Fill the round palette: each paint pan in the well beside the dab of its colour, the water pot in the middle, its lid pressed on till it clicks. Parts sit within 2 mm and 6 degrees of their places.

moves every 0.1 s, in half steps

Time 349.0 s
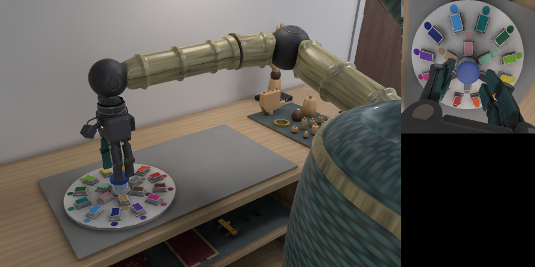C526 R446615450500600500443500582049e557552497

R500500500500500500460
R501500498500500500476
hold
R500500500
hold
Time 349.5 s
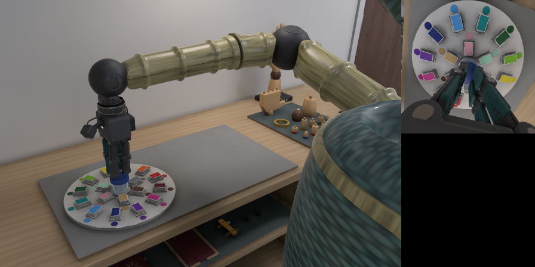C526 R446615450500600500443500582015e557552497

R500506500
R500514500
R500514500
R500512500
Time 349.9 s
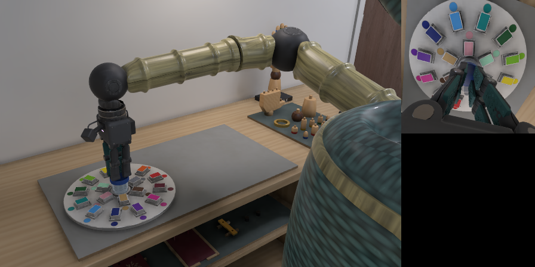C526 R446617450500600500443500582015e557553497

R501512498
R501512498
R500518500
R500524500
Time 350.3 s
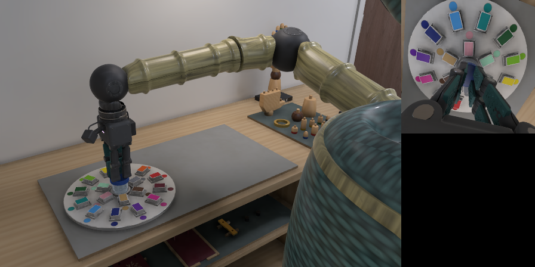C526 R446618450499600500443499582015e557553497

R500528500
R500530500
hold
R500530500
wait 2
R500516500e496512501
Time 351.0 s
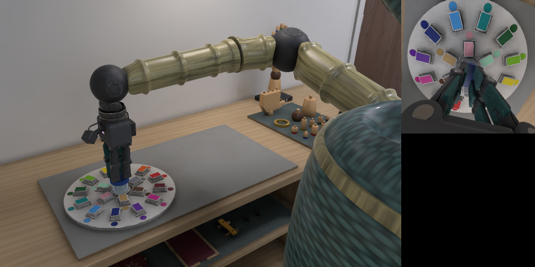C526 R446618449499600501443499582015e557553497

R500500500e499508502
R500486500
R498468499500500500540
R493442496500500500540
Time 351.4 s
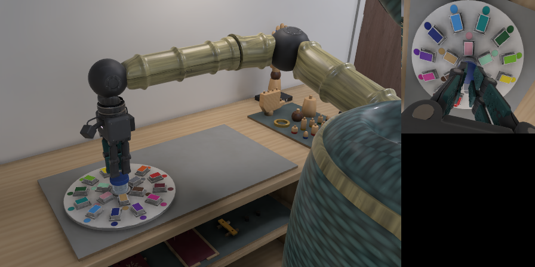C526 R446615450500600500443500582015e557552497

R484424489500500500540
R470414481500500500540
R457408476500500500540
R446412470500500500540
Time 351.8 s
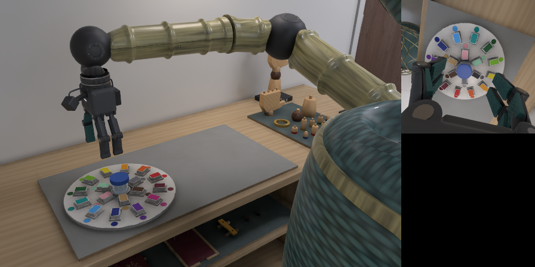C526 R438594445500600500443500582098e552543491

R445420468500500500526
R448432471
R457442476
R469458483
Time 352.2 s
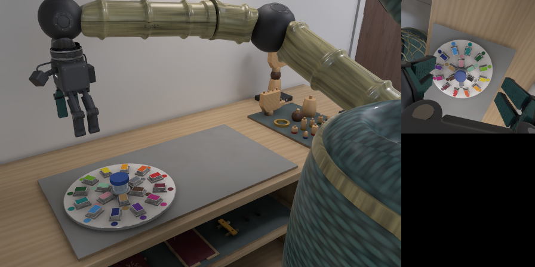C526 R428580440500600500443500582112e542536481

R480474488
R491490495
R498498499
R500500500
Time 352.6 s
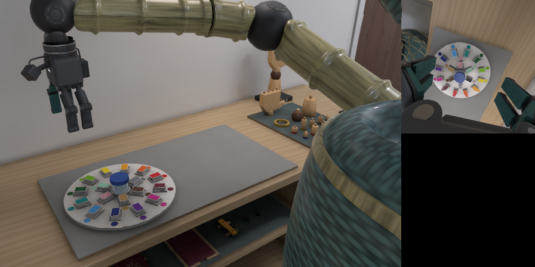C526 R426578439500600500443500582112e540534478

hold
hold
hold
hold
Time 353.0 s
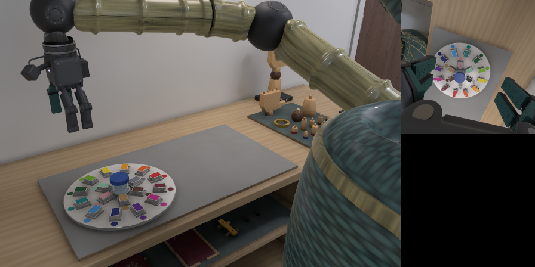C526 R426578439500600500443500582112e540534478

hold
hold
hold
hold
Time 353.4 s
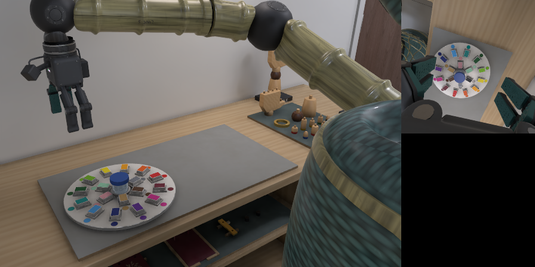C526 R426578439500600500443500582112e540534478

done
